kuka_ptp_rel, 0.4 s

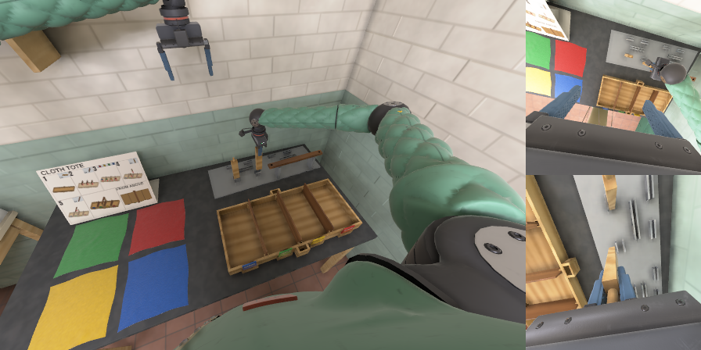R joints 76 44 -94 90 79 -76 -43, 841 -264 219, 0 0 -100, 100 1 0, 17. L joints 107 23 -90 90 -75 96 -112, 797 -27 658, 0 0 -100, 0 -100 0, 110. Torso joints 926. Base. Head -20 48. Camera 144 -30 863, 62 -23 -75, -34 -94 0

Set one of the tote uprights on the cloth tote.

R: PTP_REL {A1 -0.61, A2 3.98, A3 -0.53, A4 8.54, A5 -1.97, A6 0.01, A7 5.91}
R: GRIP(0.0)
L: PTP_REL {A1 -0.03, A2 0.04, A3 0.00, A4 -0.05, A5 -0.01, A6 -0.01, A7 -0.09}
